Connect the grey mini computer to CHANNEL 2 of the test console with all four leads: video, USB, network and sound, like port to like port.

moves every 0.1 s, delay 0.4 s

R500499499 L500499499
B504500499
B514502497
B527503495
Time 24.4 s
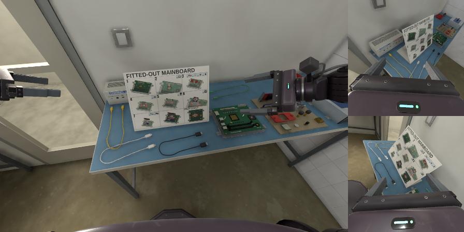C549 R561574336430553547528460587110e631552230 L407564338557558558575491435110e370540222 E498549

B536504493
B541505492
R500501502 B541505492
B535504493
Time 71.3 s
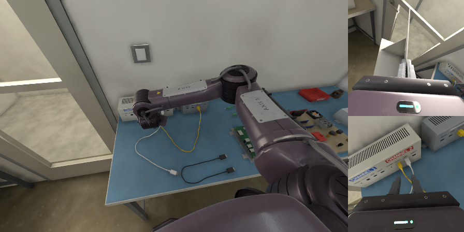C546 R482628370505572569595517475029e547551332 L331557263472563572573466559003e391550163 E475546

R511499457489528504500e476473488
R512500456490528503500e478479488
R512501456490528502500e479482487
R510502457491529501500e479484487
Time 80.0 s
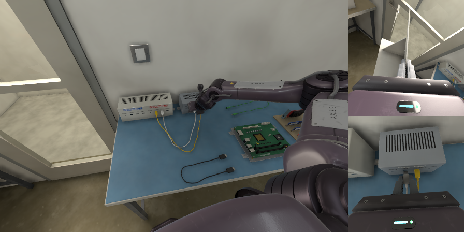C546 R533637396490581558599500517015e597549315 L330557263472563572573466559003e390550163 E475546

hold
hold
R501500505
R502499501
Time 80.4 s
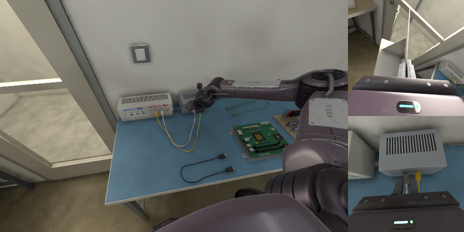C546 R532637399490581558599500517015e595550319 L330557264471563572573466559003e390550164 E475546

R502499499
R502499498
R501499498
R501499498
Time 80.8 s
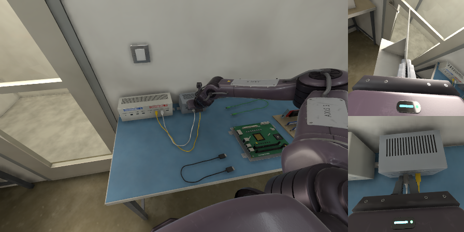C546 R533637399490581558599500517015e595550318 L330557264471563572573466559003e390550164 E475546

hold
hold
R502499498500500500510
R502499498500500500507
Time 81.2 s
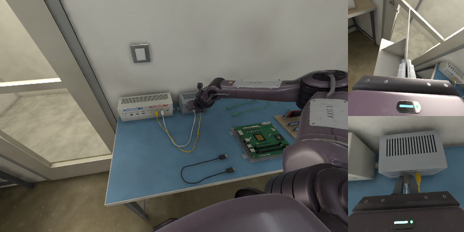C546 R533637397490580559599500516015e596550316 L330557263471563572573466559003e390550162 E475546

hold
hold
hold
hold
R501497497
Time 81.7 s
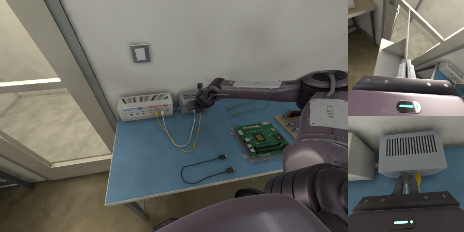C546 R533637397490580559599500516022e597550316 L330557263472563572573466559003e390550162 E475546

R502490492
R503482486500500500511
R505477480
R506474475
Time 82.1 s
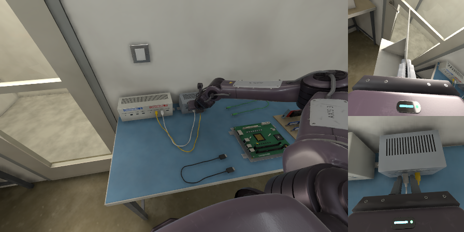C546 R533637397490580559599500516022e597550315 L330557263471563572573466559003e390550162 E475546

R507473469
R507473465
R508473464
R507476468
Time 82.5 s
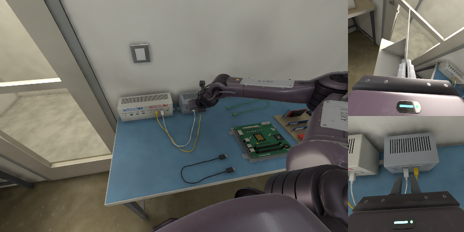C546 R534627389490580559599500516033e603549310 L330557263471563572573466559003e390550162 E475546

R505483477
R503491487
R502497495
hold
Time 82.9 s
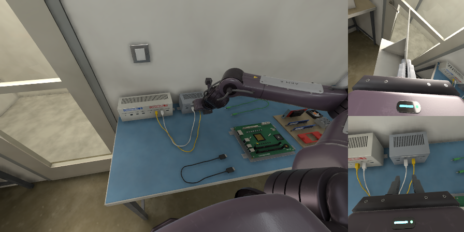C546 R536616374490580559599500517033e611550301 L330557263471563572573466559003e390550163 E475546

hold
hold
hold
B500497500
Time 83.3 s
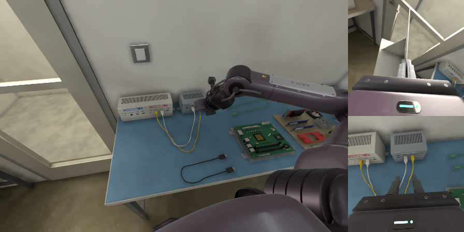C546 R537614371490580559599500516033e612550300 L330557264471563572573466559003e390550163 E475546

B500488500
B500475500
B499462500
B499452500
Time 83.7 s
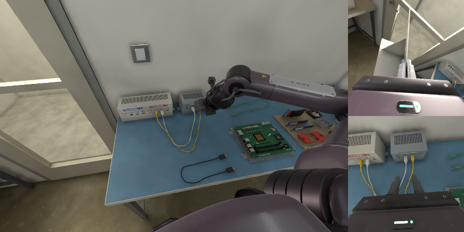C546 R537613371490580559599500516033e612550300 L330558264472563572573466559003e390550163 E475546

B499445500
B500442500
B500442500
B499445500
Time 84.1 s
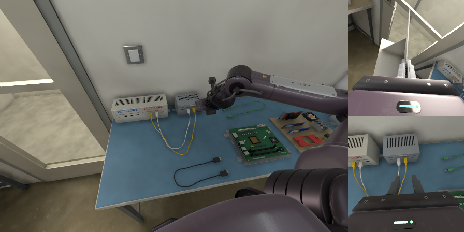C546 R538614371491580559599500516033e613550299 L331557264472563572573466559003e391550163 E475546

B499450500
B499459500
B500470500
B500483500
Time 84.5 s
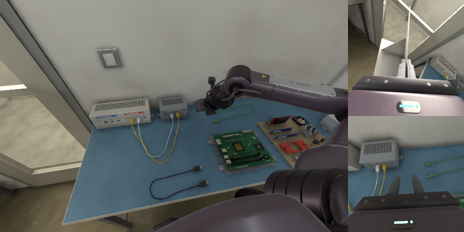C546 R537614371490580559599500516033e611550299 L330557263471563572573466559003e389550162 E475546

hold
hold
hold
hold
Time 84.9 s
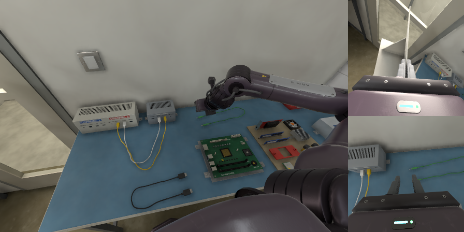C546 R536614371490580559599501516033e609550299 L330556263471563572573466559003e388550162 E475546

hold
hold
R502500500
hold
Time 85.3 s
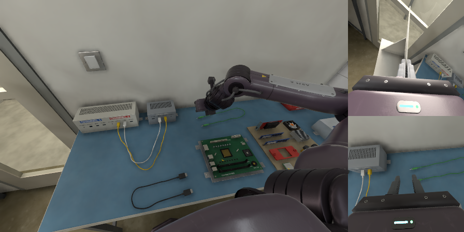C546 R537613371490580559599500516033e613550300 L330558264472563572573466559003e391550163 E475546

hold
hold
R498502487498506501500
R493506473496512501500
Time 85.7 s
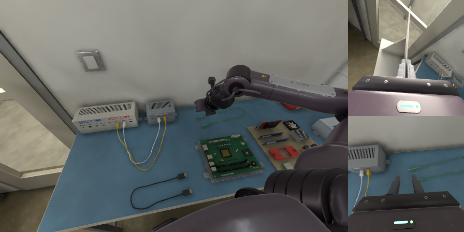C546 R537614371490580559599500516033e611550300 L330557264471563572573466559003e390550163 E475546

R488508462494518501500
R485509455493522502500e460474536
R483510451494523501500e448458537
R486509451495524500500e433448533
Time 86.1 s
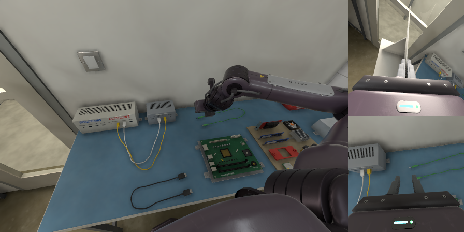C546 R535615365494582557600501508033e609548303 L330557264471563572573466559003e390550163 E475546

R488509451495525500500e424450524
R488509450496525499500e421461517
R487509449497525499500e418471508
R486509450498525499500e419474498
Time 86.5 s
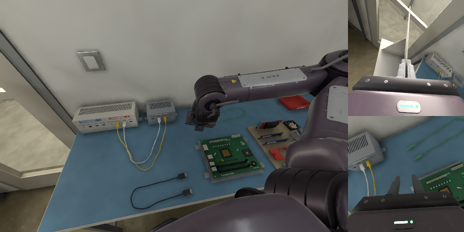C546 R527619345510587549596503474033e588532318 L330557264471563572573466559003e390550163 E475546

R486509450498525498500e421478488
R486508450499525497500e427483481
R486508449500525497500e432488474
R485509449501525497500e441497475
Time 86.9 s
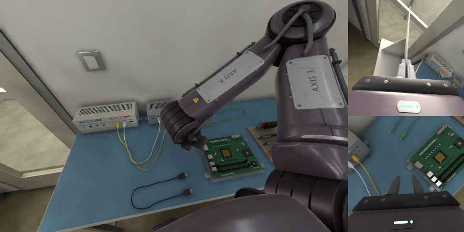C546 R521623324528588539580501440033e553518323 L330557263471563572573466559003e390550163 E475546

R485509449502524496500e447504476
R486510451502523495500e455513482
R491516462502518496500e465522491
R496522475501512497500e474526497
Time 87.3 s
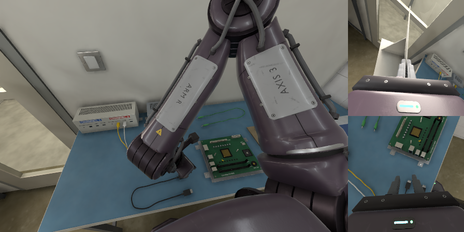C546 R514627303544586527552500415033e524512314 L331557264471563572573466559003e391550163 E475546

R501520487500507499500
R503515496
R503508500
hold
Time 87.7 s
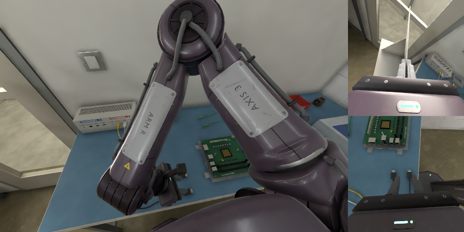C546 R509634287555582516528500404033e508521310 L331557264472563572573466559003e391550163 E475546

R501499499
hold
hold
hold
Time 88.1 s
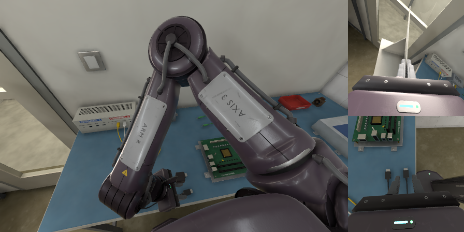C546 R510638286555582515525500403033e506524310 L331557264471563572573466559003e391550163 E475546

R508510502
R513520503
R512520502
R509515502e499515506
R507512502e501516508
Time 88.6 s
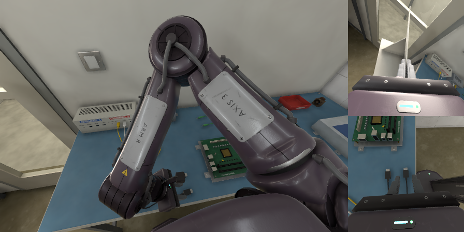C546 R510638286555582515526500403033e506525311 L331557264471563572573466559003e391550163 E475546

R506509501e501514506
Re501507503
R502501499
hold
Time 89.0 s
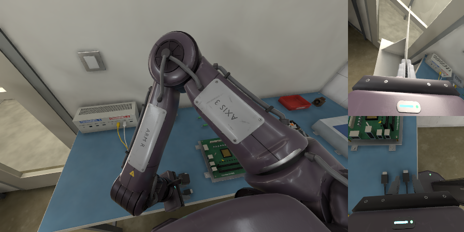C546 R514646287555582515525500403033e505532313 L331557264472563572573466559003e391550163 E475546

R501499499500500500467
hold
hold
hold
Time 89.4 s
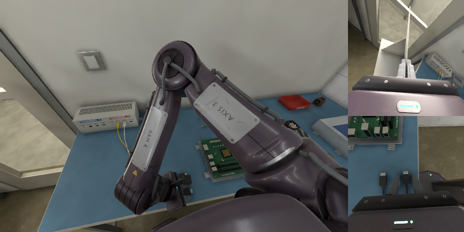C546 R515648287555582515526500403033e506534314 L331557264472563572573466559003e391550163 E475546

hold
hold
hold
hold
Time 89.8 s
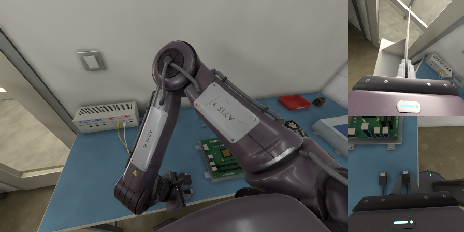C546 R515648287556582515525500403019e506534314 L331557264472563572573466559003e391550163 E475546

hold
hold
R501501500
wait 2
R501491500
R500480502500499501500
R496469510498492502500
R491462519497484504500
R485463527496478505500
R482468532496473505500e523462490
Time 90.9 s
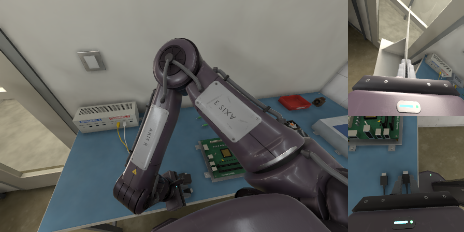C546 R515644288555582515526500403019e508531315 L331557264472563572573466559003e391550163 E475546

R478476539497472505500e521468490
R475484545499472504500
R473492547500474503500
R472497548500475503500
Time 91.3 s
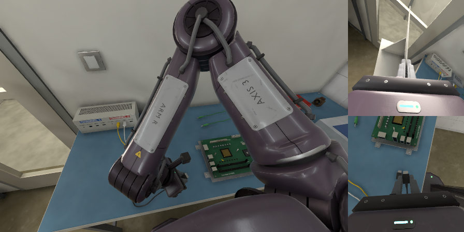C546 R508628299543587526555497417019e519514312 L331557264471563572573466559003e391550163 E475546

R473501548501475502500e506497500
R474503549503475502500e502500500
R475506547504474502500e505508509
R477508544504474501500e512520521
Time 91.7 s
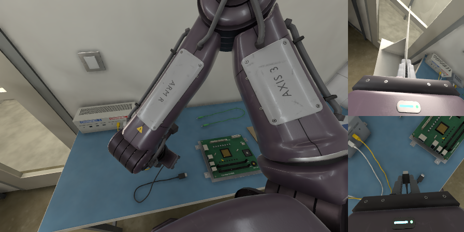C546 R497624320526589538583499445019e526507311 L331558264472563572573466559003e391550163 E475546

R479512543505475500500e517530528
R481515543506476500500e519535528
R483515540507478500500e518534524
R485515534506482500500e515531519
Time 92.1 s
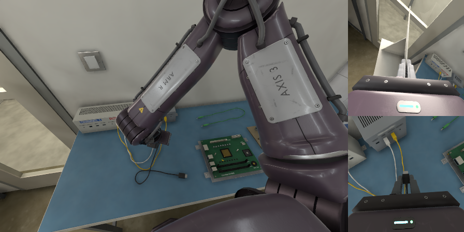C546 R485626341508587548598502481019e529511315 L331557264472563572573466559003e391550163 E475546

R490513525504490500500e511527514
R496511517e507525511
R499509511500499500500e506520508
R500506507e504514505
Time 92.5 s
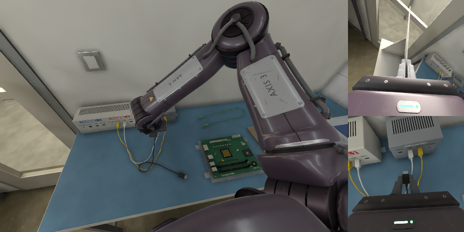C546 R477633358492583556599500513019e537524325 L331557263472563572573466559003e391550162 E475546

hold
hold
hold
hold
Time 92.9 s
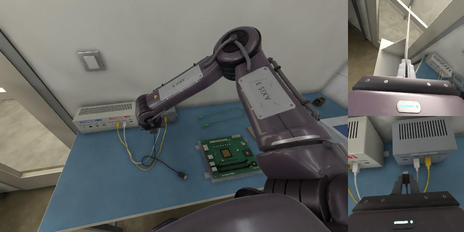C546 R476637365491582556599500517019e541532328 L331557263472563572573466559003e391550162 E475546

hold
R500500504
R499500509501500501500e500507502
R500499511e503512504
R500499511501501500500e503510503
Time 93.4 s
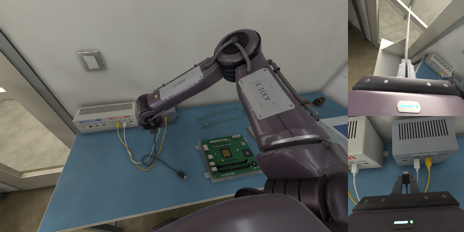C546 R476637365491582556599500517019e541533328 L331557263471563572573466559003e391550163 E475546

R500499510502501501500e501508502
R499499509e501508502
R500499509e502508502
R500499508e501508502
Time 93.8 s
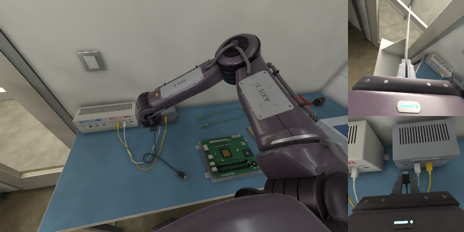C546 R475637369491581557599500516019e542536329 L331557263472563572573466559003e391550162 E475546

R500500508e501506501
R500500508
R499500511
R499500513
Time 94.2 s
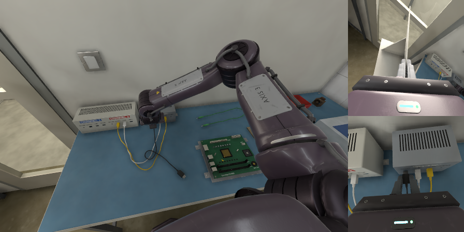C546 R474637373490581558599500516019e544539330 L331557263472563572573466559003e391550162 E475546

R499500512
hold
R501500504
R501500500
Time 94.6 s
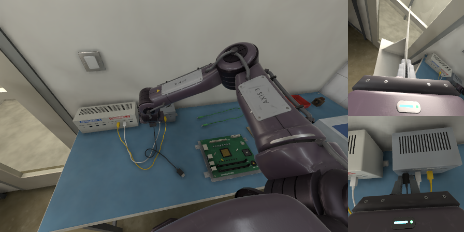C546 R474637376491581557599500516019e543540332 L330557264471563572573466559003e390550164 E475546

R502500498
R502500496
hold
hold
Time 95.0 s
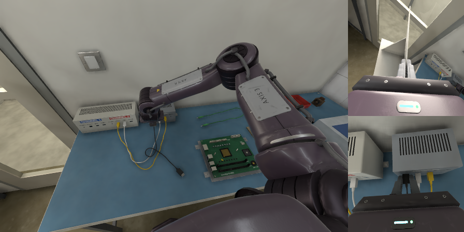C546 R474637376491581558599500516019e544540331 L330557264472563572573466559003e390550163 E475546

R502500497499500500510
R502500497499500499507
hold
hold
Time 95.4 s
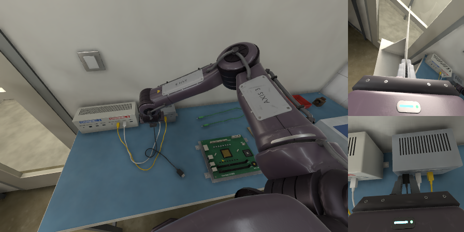C546 R474637375490580559599501516019e544539330 L331557263472563572573466559003e391550162 E475546

R501499498
hold
R502495497
R503488492
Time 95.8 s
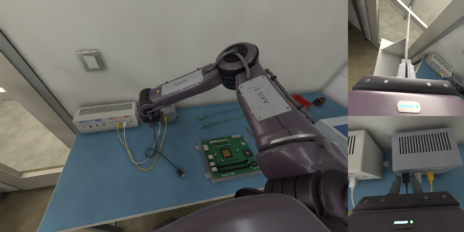C546 R474637374491581558599500516026e544540330 L331557263472563572573466559003e391550162 E475546

R505483486499502502507
R507482481497506503500
R509486480493513504500
R510492480489520506500
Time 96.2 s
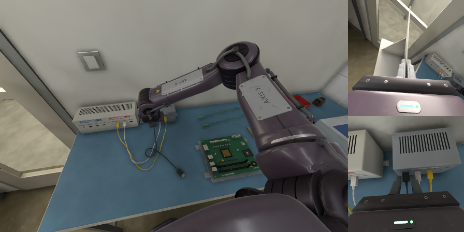C546 R475635372491581558599500516026e545538330 L331557263472563572573466559003e391550162 E475546

R511497481487525507500
R511499483487527507500e497504501
R511500483488527506500e494497499
R511499482489527505500e492491497
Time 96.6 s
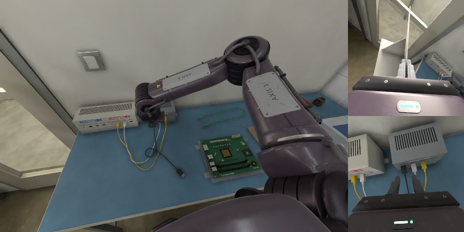C546 R477629364495586551600508497033e547536330 L331557263471563572573466559003e391550163 E475546

R512498479490528503500e489486495
R513499477490529502500e489483494
R514500475491529501500e491483494
R516500473491528500500e494487495
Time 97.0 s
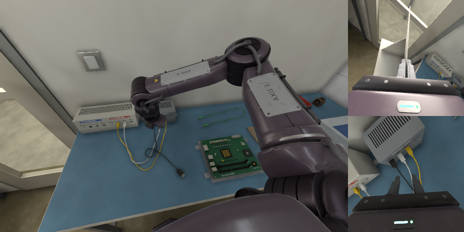C546 R481629357504593535588513455033e547535329 L331557263471563572573466559003e391550162 E475546

R517499472492528499500e496491496
R516499472493529498500e496493497
R516500473493529496500e495496498
R515500474494529495500e494497498
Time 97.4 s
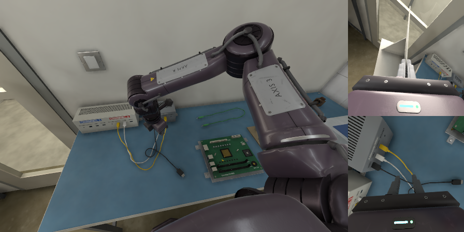C546 R487629346514597518560506421033e544528327 L331557263472563572573466559003e391550163 E475546

R514500475494529494500e494498498
R513500477495529493500e495501500
R513500478496529492500e493500499
R512500480496528491500e492501499
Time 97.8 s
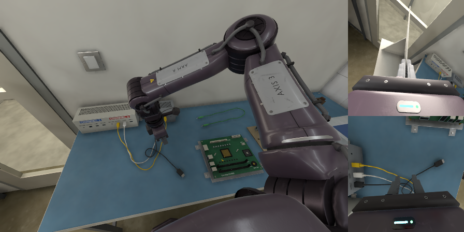C546 R493629334523597500520495402033e543525326 L331557263471563572573466559003e391550163 E475546

R511500481496527489500e489500498
R510501482497527488500e489504500
R510502482498527487500e489505500
R511503481498526486500e489506500
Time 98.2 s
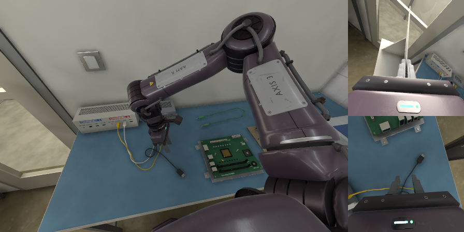C546 R498629324530594482475489404033e541525326 L331557263472563572573466559003e391550163 E475546

R511507482498522488500e493512503
R510515484499515491500
R509518489500508495500
R506516494
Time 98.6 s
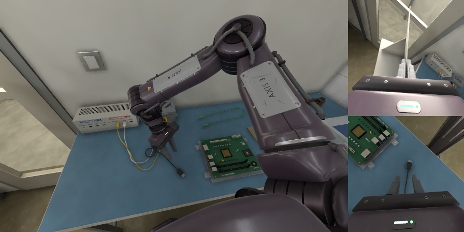C546 R502630316537586464437495422033e537527326 L331557263472563572573466559003e391550163 E475546

R503510497
R501504499500500500500
hold
hold
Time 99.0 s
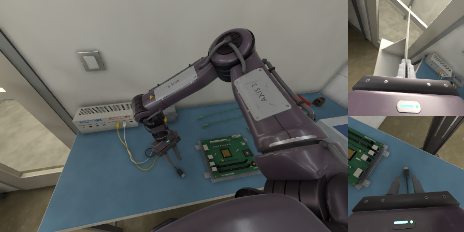C546 R505637311539582458426500433033e537533328 L331557263472563572573466559003e391550162 E475546

R502499499
hold
hold
hold
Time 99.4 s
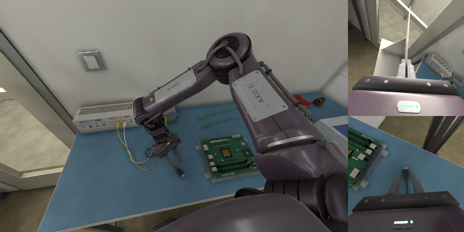C546 R505638311539582458426500433033e537534328 L331557263472563572573466559003e391550163 E475546

R506510494
R511519489
R512519490
R509515493
R506512495
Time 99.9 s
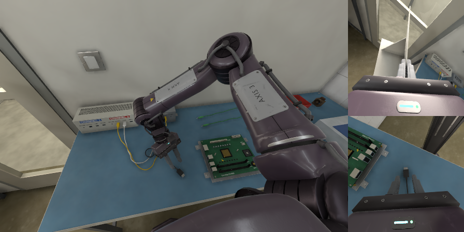C546 R505638311539582458426500433033e537535329 L331557263471563572573466559003e391550163 E475546

R504509496
hold
hold
R501500499500501500467
